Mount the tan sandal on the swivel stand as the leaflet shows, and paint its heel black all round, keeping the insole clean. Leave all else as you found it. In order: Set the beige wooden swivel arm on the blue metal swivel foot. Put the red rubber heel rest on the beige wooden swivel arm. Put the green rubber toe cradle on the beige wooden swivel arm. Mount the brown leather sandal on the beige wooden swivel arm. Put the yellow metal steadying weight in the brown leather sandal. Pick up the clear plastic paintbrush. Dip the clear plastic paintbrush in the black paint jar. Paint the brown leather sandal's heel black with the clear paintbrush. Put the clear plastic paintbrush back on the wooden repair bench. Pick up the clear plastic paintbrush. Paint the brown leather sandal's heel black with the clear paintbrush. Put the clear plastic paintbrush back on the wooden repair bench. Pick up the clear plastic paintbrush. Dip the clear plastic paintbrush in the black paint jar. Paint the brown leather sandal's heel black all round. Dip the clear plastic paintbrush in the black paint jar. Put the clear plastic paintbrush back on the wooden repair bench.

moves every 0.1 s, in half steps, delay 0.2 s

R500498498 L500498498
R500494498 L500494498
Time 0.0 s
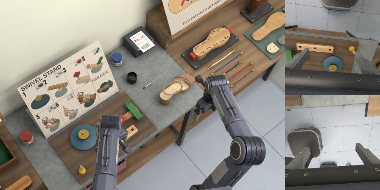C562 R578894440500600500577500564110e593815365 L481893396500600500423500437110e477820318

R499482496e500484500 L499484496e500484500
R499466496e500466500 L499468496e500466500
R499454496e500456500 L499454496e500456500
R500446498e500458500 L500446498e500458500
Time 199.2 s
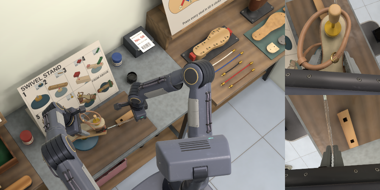C562 R505928449501600499460501592005e558813436 L451923431549587511520500402050e440823365

R432500573502440502500
R423500566500438502500e461570534
R410500558502434502500
R406500546502436502500
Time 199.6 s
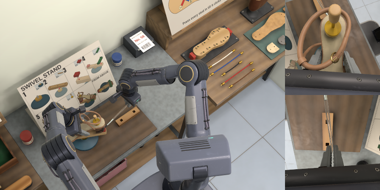C562 R494928465501600500424501565004e554824443 L451923431549587510520500402050e440823365

R448500534502460502500
R512498525500496502500
R556490520494538487500
R565478518482568464500
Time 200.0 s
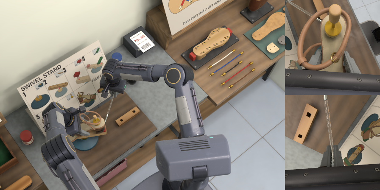C562 R479928476501600500404501527004e544836447 L451923431549587510520500402050e440823365

R532476509478566459500
R490480498479546469500
R466484491480530477500
R462484491481526481500
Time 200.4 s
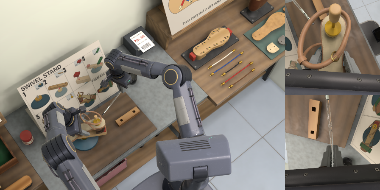C562 R489925480517598487422521559004e540839447 L451923431549587510519501402050e440823365

R474490492488518486500
R489494492495508493500
hold
hold
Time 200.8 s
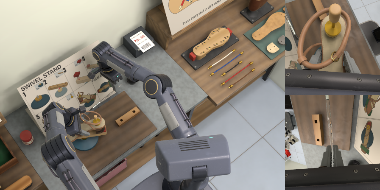C562 R482922479526592471439539569004e524853444 L451923431549586510519500402050e440823365

hold
R493498491503502506500
R479494483508504511500
R458486466515508522500
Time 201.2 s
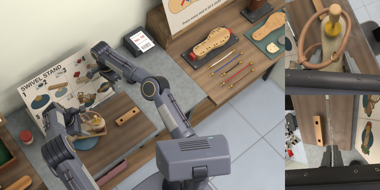C562 R482922479527591470440540569004e522854444 L451923431549587510519501402050e440823365

R438480451521510533500
R429474444524512539500e552424498
R429478448522512537500
R446484462517508530500
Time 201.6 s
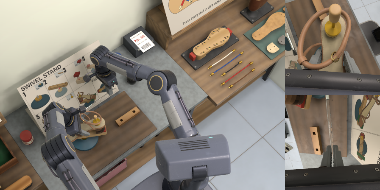C562 R473920473512597479439524576004e530841444 L451923431549586510519500402050e440823365

R466488475511504519500
R486494488505502509500
R495496495
hold
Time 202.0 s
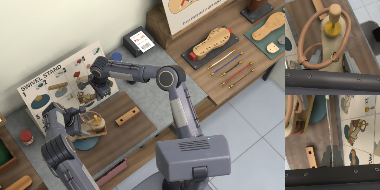C562 R462917465491599491441502581004e536832443 L451923431549586510519501402050e440823365

hold
R502500498
hold
R502500500
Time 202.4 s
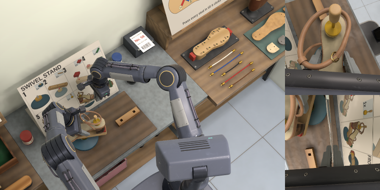C562 R461916464489599492441500581004e536831442 L451923431549586510519500402050e440823365

hold
hold
hold
R517498491500506500500
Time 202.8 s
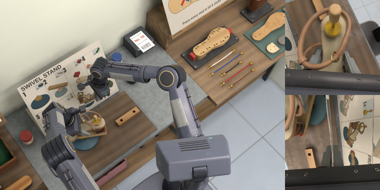C562 R461917464489599492441500581004e536831443 L451923431549586510519500402050e440823365

R538498486502512498500
R567496478501518496500
R588496467501524494500
R609496459501532494500
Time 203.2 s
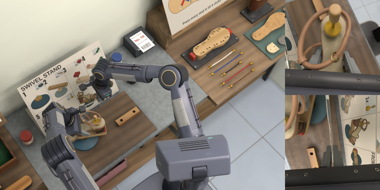C562 R464917463489599493445500583004e539828442 L451923431549586510519500402050e440823365

R616496454503534491500
R618496454503536491500
R616494450501536492500
R614494449501536492500
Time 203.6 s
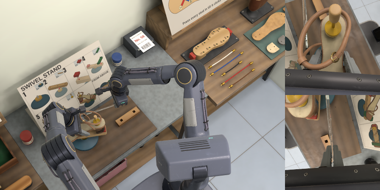C562 R486916455493600497464500593004e553815437 L451923431549587510519500402050e440823365

R607496447501536492500e552456456
R587496447501538496500
R559496449504542499500
R523498448505548505500
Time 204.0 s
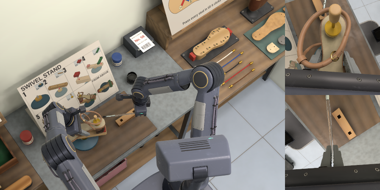C562 R510916445497600500490500600004e565803427 L451923431549587510519500402050e440823365

R490498449506552511500
R468498450508556515500
R455498454509556517500
R445498458509556519500
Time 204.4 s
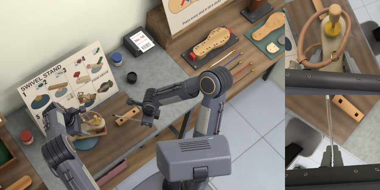C562 R516915434494600504525497597004e568797418 L451923431549587510519500402050e440823365

R439498461509556519500
R436498467509554517500
R440498475508548515500e433496472
R453496485506536511500e448498477
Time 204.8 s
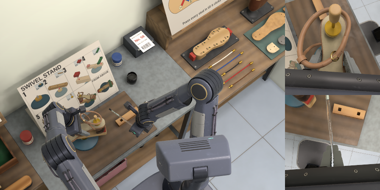C562 R505915426486598515561497579004e557793412 L451923431549587510519500402050e440823365

R468496491503526508500e463500483
R483498494503514506500e478500491
Re493502497
hold
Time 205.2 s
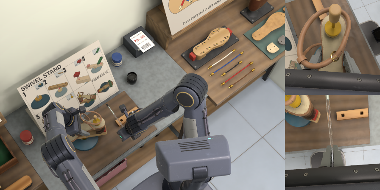C562 R494915422483596524581500559004e546792406 L451923431549586510519500402050e440823365

hold
R516502510500494498500
R532506526499484496500
R554512551499470494500
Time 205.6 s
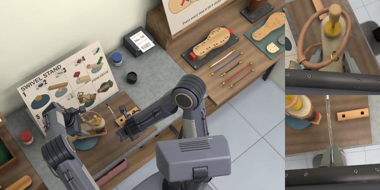C562 R493915422482595525582500557004e545792406 L451923431549586510519500402050e440823365

R571516570499460494500
R577518580499456492500
R571516582499454492500
R568514589501452492500
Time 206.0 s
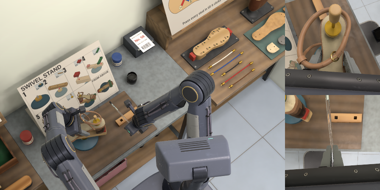C562 R504917432482596521569498572004e554794412 L451923430549586510519500402050e440823365

R567516593501452492500
R563516598500452490500
R560516600500450490500
R554518605500448490500
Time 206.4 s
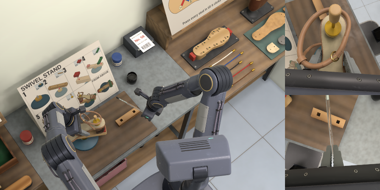C562 R518921451481597514541495591004e571800423 L451923430549587510519500402050e440823365

R546518602501450492500
R537516600499452492500
R533514600501452492500
R525514597501452492500
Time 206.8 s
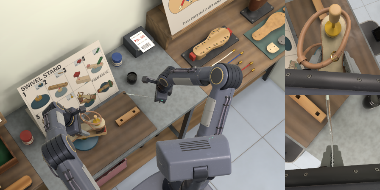C562 R529925473484599507506494600004e582812433 L451923431549587510519500402050e440823365

R519516598500452490500
R513518601500450490500
R507518600501450492500
R508522594503454491500
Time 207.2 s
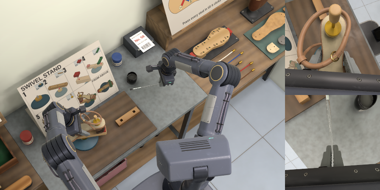C562 R535928494489599500470496595004e584827443 L451923431549587510519500402050e440823365

R508528584503460491500
R516542566501472494500
R524554549502484498500
R527558534
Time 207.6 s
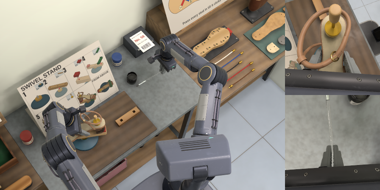C562 R538934514495600497441499580004e576845452 L451923431549587510519500402050e440823365

R524552525
R516544514
R507534505
R502522500
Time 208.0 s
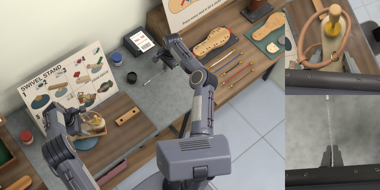C562 R543946523496600497435500576004e571860455 L451923431549587510519500402050e440823365

R500512498500500498516
hold
R499500496
hold
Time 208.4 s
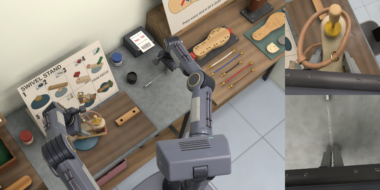C562 R544951524497600497435500576004e570865456 L451923431549587510519500402050e440823365

hold
hold
hold
R490500489502500500500
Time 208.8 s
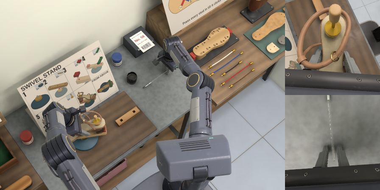C562 R544952524497600497435500576020e569865456 L451923431549587510519500402050e440823365

R481502483504500497500e506486497
R476502475505498495500e506484501
R474504476503498495480e500486498
R483504482502500498500
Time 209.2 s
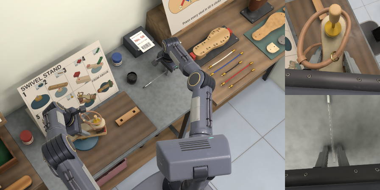C562 R543952523498600499435500576020e570863456 L451923431549587510519500402050e440823365

hold
R495504493
hold
hold
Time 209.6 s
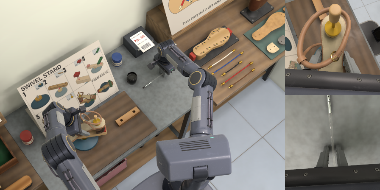C562 R539952520500600501435500576009e571860455 L451923431549587510519500402050e440823366

hold
R500496498
R500484498502500500500
R500454498505500495500
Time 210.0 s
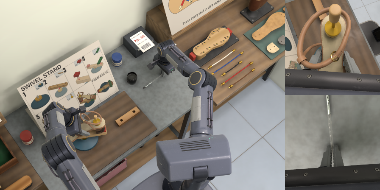C562 R539952520500600500435500576004e571860455 L451923431549587510519500402050e440823365

R500426498510500488500
R495412497517500479500
R494408499524498474500
R481414507528494472500
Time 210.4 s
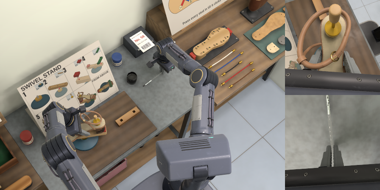C562 R539946520502600503435499576004e571853454 L451923431549587510519500402050e440823365

R470424515532488471500
R461438520532484473500
R455446523533482475500
R451452524533480475500e444486488
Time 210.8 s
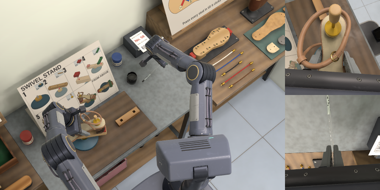C562 R535927522523594524431498573004e564836450 L451923431549586510519500402050e440823365

R444452520535478475500e441488487
R446458516533480475500e439494487
R443458513533480475500e439496485
R447464510531482475500
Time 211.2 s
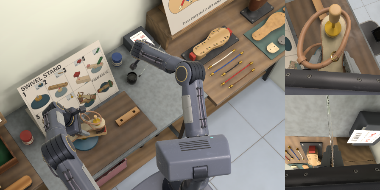C562 R525916527534580549421496561004e552831447 L451923431549586510519500402050e440823365

R446464506531482477500
R458472504524486482500
R474482500516490487500
R490492500
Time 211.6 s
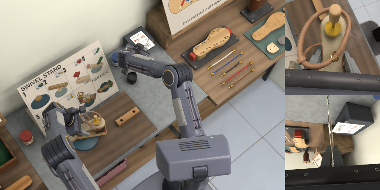C562 R513909530538560570413498549004e540830444 L451923431549586510519500402050e440823365

hold
hold
hold
R501506496
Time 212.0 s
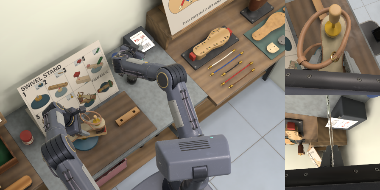C562 R510906530538553576411500545004e536831442 L451923431549586510519500402050e440823365

R501516494
R498532488
R493542481
R488546475
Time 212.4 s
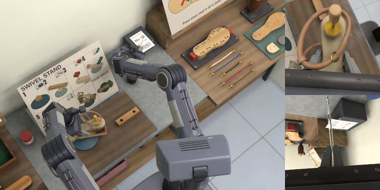C562 R510908530538553576411500545004e536831443 L451923431549586510519500402050e440823365

R488542473
R491530479
R496518484
R499508490
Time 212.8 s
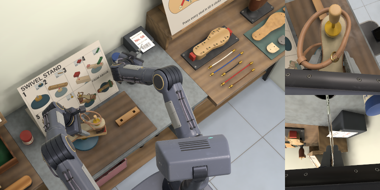C562 R508918526538553576411500545004e532836443 L451923431549586510519500402050e440823365

R499502496
hold
hold
hold
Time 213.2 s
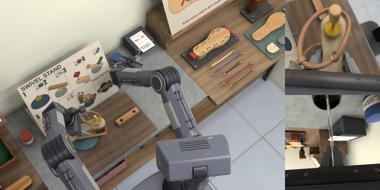C562 R507920524538553576411500545004e531837443 L451923431549586510519500402050e440823365

hold
R502490502
R505482505
R510468515
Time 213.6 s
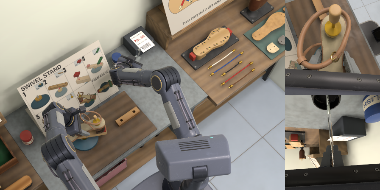C562 R507920524538553576411500545004e531837443 L451923431549586510519500402050e440823365

R513456520
R513450516e520482501
R509452503498502500500e520480499
R497464480488508504500
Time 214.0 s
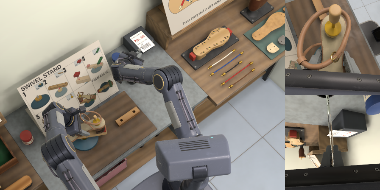C562 R509915527538553576411500545004e533834443 L451923431549586510519500402050e440823365

R482480458477514508500
R469498444465518509500
R460510435457522512500
R455520430453524513500
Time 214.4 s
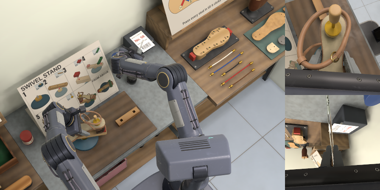C562 R508907524540560569413501549004e536830442 L451923431549587510519500402050e440823365

R454522424453526513500
R453526414452528515500
R454530408450528516500
R454530406451526513500
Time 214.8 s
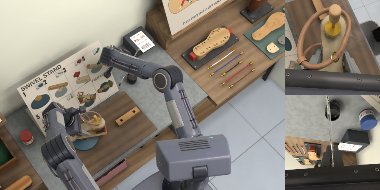C562 R499911510543582538422512562004e532835443 L451923431549586510519500402050e440823365

R453530400451526513500
R452528396454526515500
R455528400455524513500e489552506
R466520424467518509500
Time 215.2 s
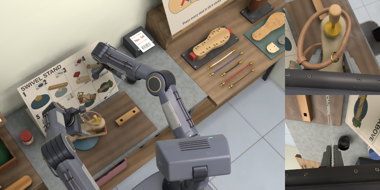C562 R488917490537593499433527569004e527844444 L451923431549586510519500402050e440823365

R480514448479512505500
R492504475490506503500
hold
hold
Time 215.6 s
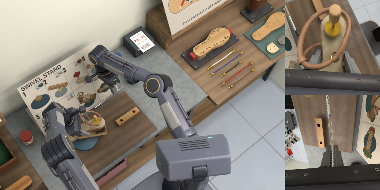C562 R480922474528592471440540569004e525851445 L451923431549586510519500402050e440823365

hold
hold
hold
hold
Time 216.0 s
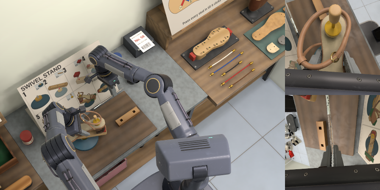C562 R480922473527591470440541569004e526852445 L451923431549586510519500402050e440823365

hold
hold
hold
hold
